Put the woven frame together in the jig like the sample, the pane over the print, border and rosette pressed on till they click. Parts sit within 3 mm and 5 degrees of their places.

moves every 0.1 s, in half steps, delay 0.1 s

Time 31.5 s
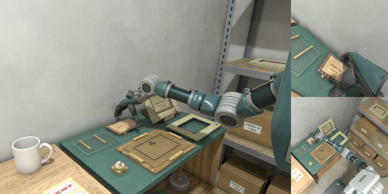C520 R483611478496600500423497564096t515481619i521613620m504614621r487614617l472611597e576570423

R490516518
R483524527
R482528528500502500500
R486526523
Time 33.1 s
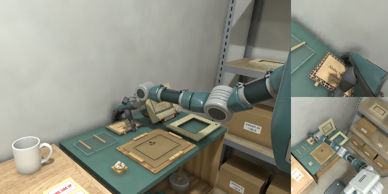C520 R478621486496600499424497565096t515481619i521612620m504613622r487613618l472609599e566565422

Rt500505503i500496502m500499500r500496503
Rt500505503i500496503r500495502
Rt500506503r500494502
Rt500508503i500496502r500495501
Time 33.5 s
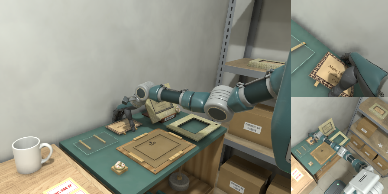C520 R478621486496600499424497565096t515484622i521608623m504612622r488607621l472603603e566565422

Rt500508503i500495502r500495500l500503498
Rr500495500
Ri500497501r500495500
Rt501503501i500501500r500503500l500502499
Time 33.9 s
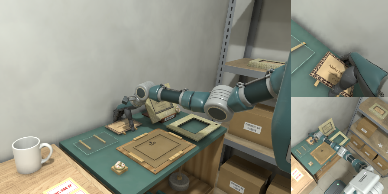C520 R478620486496600499424497565096t515486622i521604625m504612622r488601621l472605601e566564422

hold
hold
R501508497r500499500l500499501
R502514496r500499500l500498501
hold
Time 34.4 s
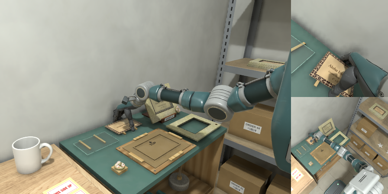C520 R478621486496600499424497565096t515485622i521604625m504612622r488604622l472606601e566564422

R502512496l500501500
R502506496l500502499
R502500496
R502496496503500501500l500499501
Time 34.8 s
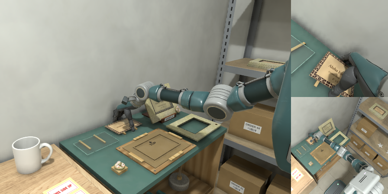C520 R478621486496600499424498565096t515485622i521604625m504612622r488603621l472606601e566564422

R502492496
R502490496
R501488497t500503501
R501484497
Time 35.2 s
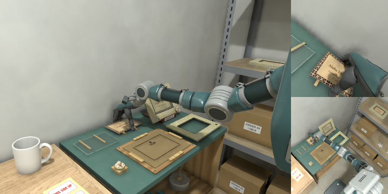C520 R478619486496600500424497565096t515488623i521604625m504612622r488603621l471605602e567565422

R501482497
hold
R501494497i500498500m500498501r500498500l501499501
Rt500503501i500495501m500496503r500495500l501497502
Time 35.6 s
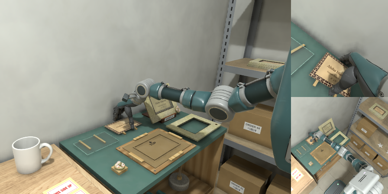C520 R478617486496600500424497565096t515489623i521604625m504612622r488603621l471605602e568565423

Ri500497500m500496503r500495500
Rm500495502r500495500l500496502
Rt500505500m500494501r500495500
Rm500495500r500495500
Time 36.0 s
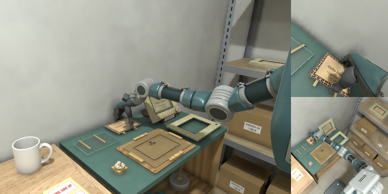C520 R478617486496600500424497565094t515492624i520595627m504606625r488597621l472600605e567565423

Rt500504500i501509498m500495500r500495500l500502499
Rt500505500m500495500r500495500l500503499
Rt500505500m500494500r500495500
Rt500505500m500495500r500495500l500499500
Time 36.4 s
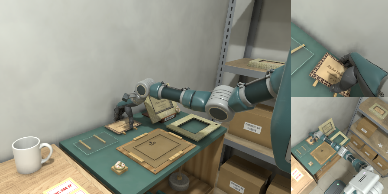C520 R478617486496600500424497565086t515499625i521601626m504599625r488590621l472602604e567565423

Rt500505500m500495500r500495500l500496502
Rt500505500m500495500r500495500l500495502
Rt500505500m500495500r500495500l500495502
Rt500504500m500495500r500495500l500495502
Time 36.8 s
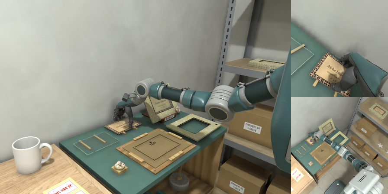C520 R478617486496600500424497565078t515505624i521602625m504593625r488584621l473594607e567565423

Rt500504500m500495500r500495500l499494501
R500496496t500504500m500495500r500495500l499496500
R500488496t500504500m500495500r500495500l500498500
Rt500504500m500495500r500495500
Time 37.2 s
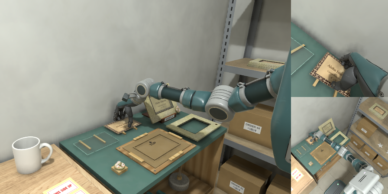C520 R478617486496600500424497565070t515510624i521602625m504586625r488578621l473584611e568565423

Rt500504500m500495500r500495500l499503498
Rt500504500m500495500r500495500l499503498
Rt500504500m500495500r500495500l499506498
Rm500495500r500495500l499508498
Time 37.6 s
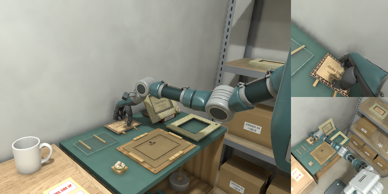C520 R478616486496600500424497565062t515514624i521602625m504580625r488571621l473583611e568565423

Rt500489500i500490501m500511500r500519500l499509497
Rt500482500i500495500m500518500r500522501l499510496
Rt500479500i500502499m500521500r500528500l500511496
Rt500481498i500514496m500518499r500522499l499513494
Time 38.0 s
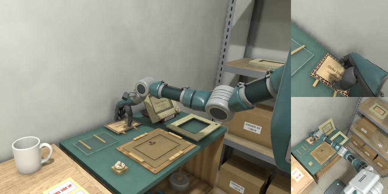C520 R478616486496600500424497565075t515502625i521593628m504592625r488588623l473591609e568565423

Rt500483495i500518494m500517497r500519496l499517490
Rt500488495i500517493m500513496r500514495
Rt500493496l499510494
Ri500508496l499506496
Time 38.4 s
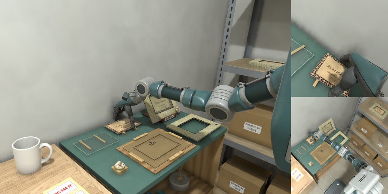C520 R478616486496600500424497565096t515482620i521609623m504612622r488612618l473606601e568565423

Rt501499499
Ri500505497l500502498
R501496497
R500486496t499499499
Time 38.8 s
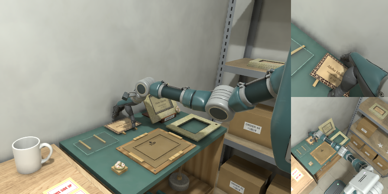C520 R478616486496600500424497565096t516481619i521611622m504614621r488614617l472610598e568565423

R500476496t499500500l499503498
R501472497t499500500
R503474498
R501482497
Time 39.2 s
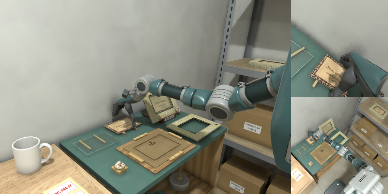C520 R478612485496600500424497565096t515481619i521611622m504614621r488614617l472611597e568564424

hold
hold
R501498497l500499500
hold
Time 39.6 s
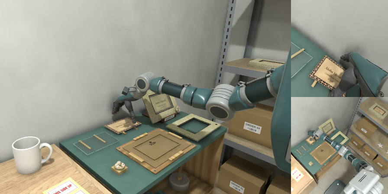C520 R478610485496600500424497565096t515481619i521611622m504614621r488614617l472612597e568564424

hold
R501500497l500501500
R499514498l500500501
R496528500l501500500
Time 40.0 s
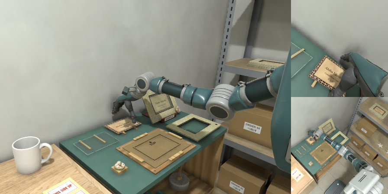C520 R478611486496600500424497565096t515481619i521611622m504614621r488614617l471612597e568564424

R494538501
R492538502
R496532500l499502498
R498524501
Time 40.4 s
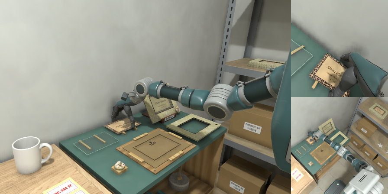C520 R477618486496600500424497565096t515481619i521612622m504610622r488614617l473609599e565563422

R498518501m500505498
R497516499m499506498
Rm499507497
R499508498m499509497
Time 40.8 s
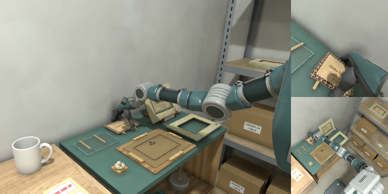C520 R477621487495600500424496565096t515480618i521612622m504609622r488614617l473609599e563563422

Rm500510497
Rm500511497
Rm500512496
R499504498500498500500m499513496
R499498498t501501501m499514496
R499494498t501505503i500490504m500501502r500495503l500492505
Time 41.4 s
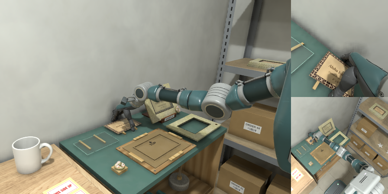C520 R477621486496600500424497565096t515480619i521612622m504609622r488614617l473609599e563563422

Rt500505503m500498502
Rt500506503m500496502r500495503
Rt500506503i500495501m500495501r500495502l499496502
Rt500506502m500496500r500494501l499495502
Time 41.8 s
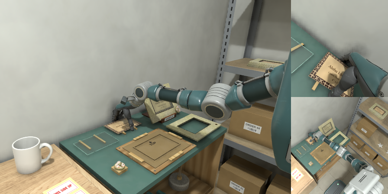C520 R476620487496600500424496564096t515483621i521602625m504606625r488609621l473599605e564563422

Rt500503501i501500500m500495500r500495501l500495502
Rt500505502m500499500r500494500l500503499
Rt500504502r500493500
Ri499498501
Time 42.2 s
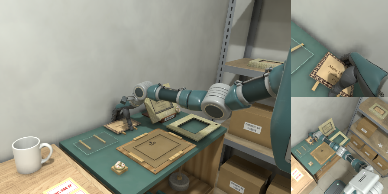C520 R476620487496600500423497564096t515485622i521602625m503605625r488601622l473594607e564563422

Rr500501500
Rr500501500
hold
hold
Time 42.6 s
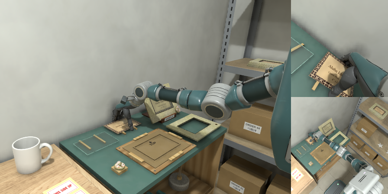C520 R477620487496600500423497564096t515484622i521601626m504605625r488600621l473597606e564563422

R502506496
R502512496
hold
hold
R502506496
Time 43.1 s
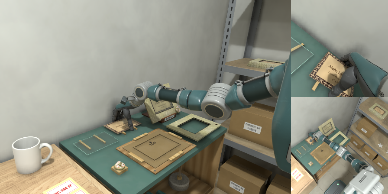C520 R476621487496600500423496564096t515484622i520601626m503605625r488600621l473597606e563562422

R502500496
R502494496
R502492496
R502488496
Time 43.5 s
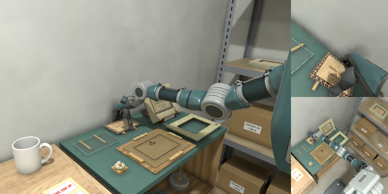C520 R477620487496600500424497564096t515485622i520601626m503604625r488600621l473597606e564563422

R502486496
R501484497
R501484497
R501486497i501502499
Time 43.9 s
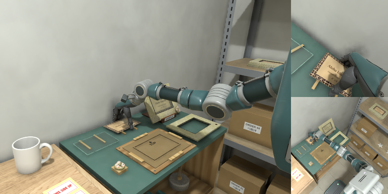C520 R477618487496600500423496564096t515488623i520599626m503604625r488600621l473597606e565563423

Rt500502500i501503499m501497500r500497500l500498501
Rt500504501i500501499m501494500r500495500l500496502
Rt500504501i500501499r500495500l500496502
Rt500508501i500502499m500494500r500495500l500496502
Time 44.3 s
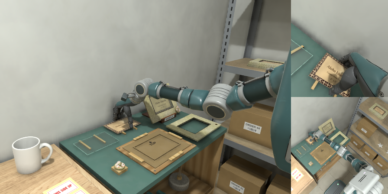C520 R477617487496600500424496564091t515491624i521596627m504599625r488595621l473593608e565563423

Rm500495500r500495500l500495502
Rt500506500m500495500r500495500l500496501
Rt500492499i500510497m500510500r500512500l500513494
Rt500485496i500515494m500517498r500518498l500516492
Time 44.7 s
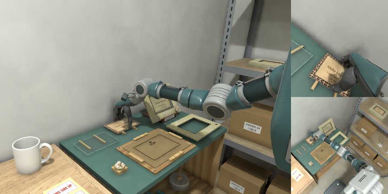C520 R477617487496600500424496564085t515496624i521597627m504596625r488594622l473592608e565563423

Rt500484494i501518493m500518496r500519496l500518490
Rr500512496
Ri501510495m500506497l499507495
Rm500506497l499504497
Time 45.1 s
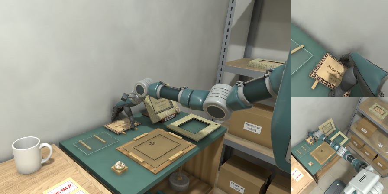C520 R477617487496600500424497564096t515481619i521611622m505610623r488614618l473608600e565563423

R496490498i500505497m499507497l499504497
R496478498
R497468499m499508497
R499466498m500509497
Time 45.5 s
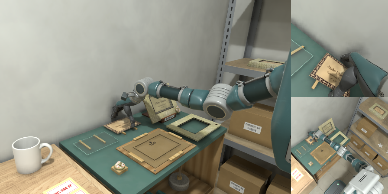C520 R477615486496600500424497564096t515480618i521612622m504610622r488614617l472611598e566563423

R499472498m500510497l500501499
R497482499m500510497
hold
Rm499510496
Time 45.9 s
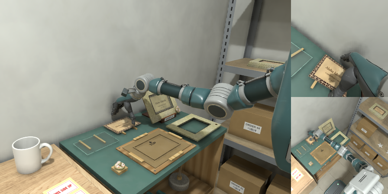C520 R477612486496600500424497564096t515480618i521612622m504612622r488614617l473609599e566563424

Rl499503498
Rm499511496
hold
R496494500
R492506502m499512495
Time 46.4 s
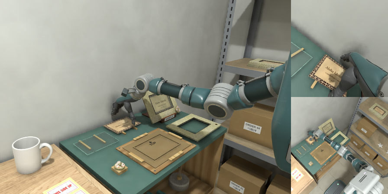C520 R477612486496600500424497564096t515480618i521612622m504612622r488614617l472612597e566563424

R490518504501498502500
R489532505l500499500
R487538506500496500500m499514495
R489532505m499516495
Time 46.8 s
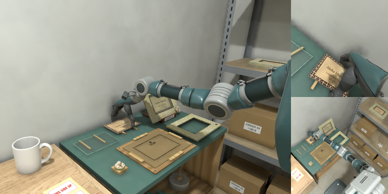C520 R477616487494600501423494564096t515480618i521612622m504608622r488614618l472611597e564563422

R490526504l500501500
R491524505m500519493l500500501
R491522505m500520493l500500501
Rm499521492r499502499
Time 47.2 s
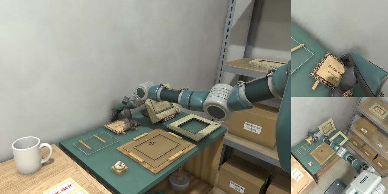C520 R477620487493600503423493563096t515480618i521612622m504608623r488613618l472611598e564563422

Rm499522492
Rm499523491r499503499
R490506504m499524491
Rm499525490r500504498
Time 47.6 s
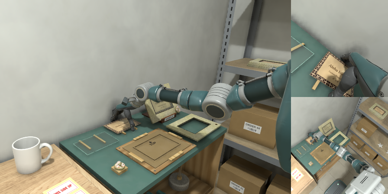C520 R477621487494600502423494563096t514480618i521612622m504609623r487613618l472610599e563563422

R490500504t501500501m499526490
R490492504m498526489
R489488505t501505503i500489504m499503501r500497502l500492505
Rt500507504m500497502r500496503
Rm500496501r500496503l500494504
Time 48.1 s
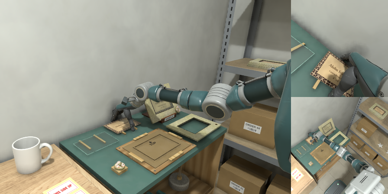C520 R476620487495600501423495563096t515482620i521604625m504607625r487611619l472604602e563562422

Rt500505502i500498500m500496500r500497501l500496502
Rt500502500i500504498m500497499r500495500l500495502
Rm500497499r500495500l500497501
Rt500504501m500502499r500494500
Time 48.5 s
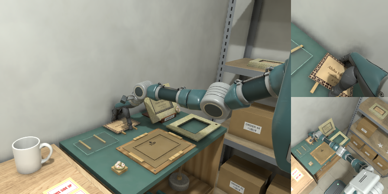C520 R475619487494600501423495563096t515484621i521599626m504598626r487603621l473596606e563562422

Rr500495500l500502500
Rt500504502
hold
hold
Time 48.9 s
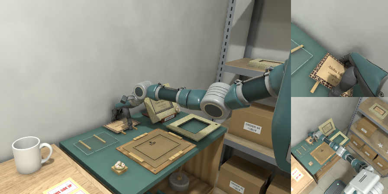C520 R475619487494600501423495563096t515485622i521600626m504599626r487598621l472598606e563562422

hold
R499504498499500498500
R499510498
hold
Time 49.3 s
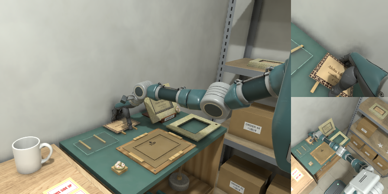C520 R475620487494600501423495563096t515485622i521600626m504600625r487597621l472598606e562562422

hold
R501500497
R501494497
R499490498
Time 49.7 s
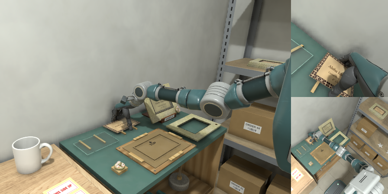C520 R475620487494600501423495563096t515485622i521600626m504600625r487597621l472598606e562562422

R499486498
R499484498
R499482498i500503499m500501500r500499500
R499482498i500503499l500499500
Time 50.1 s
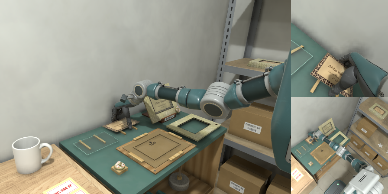C520 R475618487495600500423496563096t515488623i521600626m504598626r487597621l472598606e563562422

R501480497t500501500
R501484497
hold
Rt500503501i500500499m500498499r500497500l500498501
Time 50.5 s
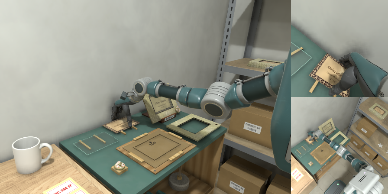C520 R475616487495600500423496563095t515489623i521600626m504598626r487597621l472597606e563562423

hold
Rr500497500l500498501
Ri500503499l500499501
Rt500501500
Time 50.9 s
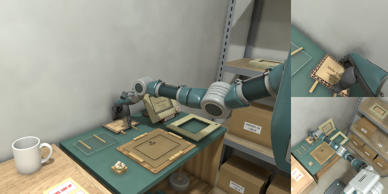C520 R475616487495600500423496563089t515492624i520595627m504595625r487593621l472595607e563562423

hold
Ri501503498
Ri501505498
Rt500495499i501510496m500507499r500507499l500506497
Rt500490496i500517493m500515497r500516497l500511494
Rt500489495i500518493m500517496r500520496l500513492
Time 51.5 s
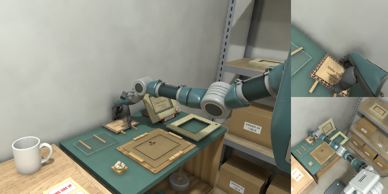C520 R475616487495600500423496563094t515490624i521599626m504598625r487597621l473596606e564562423

Ri500514494m500516496
Rm500516495l499508495
Rm499516494r500507497
Ri500505497m499517494r500507497
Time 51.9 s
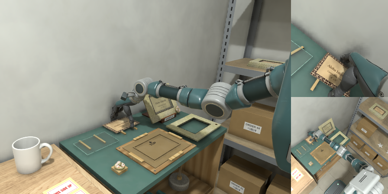C520 R476616487496600500423497564096t515481619i521611622m505605624r488610619l473607601e564562423

Rm499518493r500507497l499504497
Rm499519493r500507497
Rm499520493r500507497
Rm499520492
Rm498521492r499507497
Rm498522491
Rm498522491
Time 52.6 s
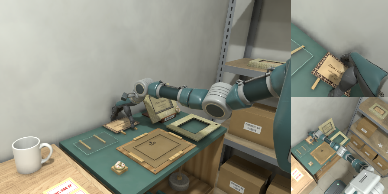C520 R477617486496600500423497564096t515480619i521612622m504610622r487615617l472610598e564562422

Rm498523490
R491488505m498523490
Rm498524490
Rm498525489
hold
Rm498525488
hold
Rm498526488
Rm498526487
Rr500504498
hold
Rm498526486
Rr500503498
Rm498527486
Rm498527486
Rr500502499
Rm498528486
hold
Rm498528485r500501500
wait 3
Rr501500500
Rr500499500
Rm497528485
Rr500499501
hold
hold
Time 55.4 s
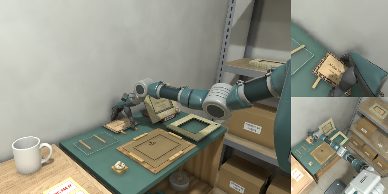C520 R477617486496600500423497563096t515480619i521612621m504613622r488615618l472610598e564563422

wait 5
Rm498529485
hold
hold
hold
R486496511
R482506513501500502500
R482516513
R484522512
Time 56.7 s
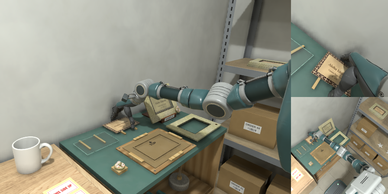C520 R477618486494600502423494564096t515480619i521612621m505611622r488614618l472610598e563562422

R486528511
R487532513
hold
Rm496531484r500501499
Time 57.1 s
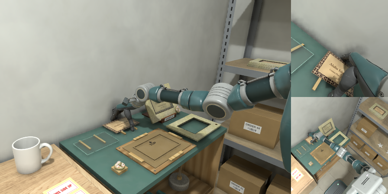C520 R476620487492600503423492564096t515479618i521612621m505609623r488613618l472610598e562563421

Rm496533483r499503498
hold
hold
Rt500502501m498535483r499505498
